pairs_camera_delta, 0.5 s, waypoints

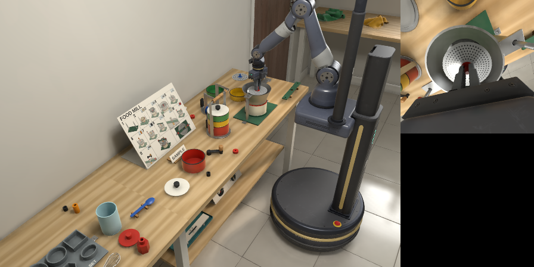R 336 -268 2076, 6 81 58, 77 -41 49, 11. Base. Camera 1182, -5 -81 -59

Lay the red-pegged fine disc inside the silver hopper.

position x=-3 y=+26 z=+18 rotation rx=+0.0 ry=+0.0 rz=+0.1 grip=-11 | base forward=+0 left=-1 turn_left=+0.0
